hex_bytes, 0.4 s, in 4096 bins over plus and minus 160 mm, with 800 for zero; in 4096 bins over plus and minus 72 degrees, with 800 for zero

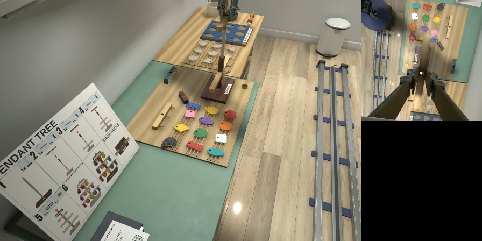R 179 427 1071, 0 100 0, -93 0 36, 21. Base. Camera 1656, 0 68 73, 100 0 0

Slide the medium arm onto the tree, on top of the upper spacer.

81380A8CE800800800EEF800800800
